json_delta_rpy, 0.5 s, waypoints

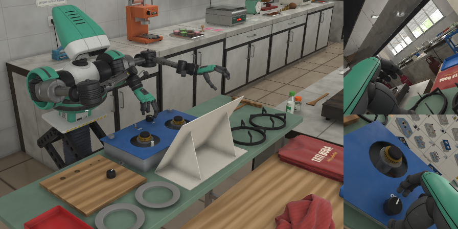R 359 168 112, 0 0 -100, 100 6 0, 53, tips 15 13 124, 23 81 126, 6 81 125, -10 41 64, -21 39 58. L 545 514 226, 64 31 -71, -63 -33 -71, 73, tips 15 -3 125, 21 -91 126, 4 -91 125, -12 -91 122, -27 -91 108. Base. Camera 1598 -1089 872, -60 69 -40, 76 65 0

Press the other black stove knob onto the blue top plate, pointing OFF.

{"right": {"position": {"x": 10.7, "y": -84.9, "z": 23.8}, "rotation": {"roll": 0.0, "pitch": -0.2, "yaw": 6.4}, "grip": 0.56, "thumb": {"thumb_x": 0.3, "thumb_y": -0.2, "thumb_z": 0.0}, "index": {"index_x": 0.0, "index_y": 0.3, "index_z": 0.0}, "middle": {"middle_x": 0.1, "middle_y": 0.2, "middle_z": 0.0}, "ring": {"ring_x": 0.0, "ring_y": 0.1, "ring_z": 1.3}, "little": {"little_x": -0.1, "little_y": 0.1, "little_z": 1.3}}, "left": {"position": {"x": -0.1, "y": -0.1, "z": 0.0}, "thumb": {"thumb_x": 0.0, "thumb_y": -0.2, "thumb_z": 0.0}, "index": {"index_x": 0.0, "index_y": 0.2, "index_z": 0.0}, "middle": {"middle_x": 0.0, "middle_y": 0.1, "middle_z": 0.0}, "ring": {"ring_x": -0.1, "ring_y": 0.4, "ring_z": 0.0}, "little": {"little_x": -0.2, "little_y": -1.9, "little_z": -1.0}}}
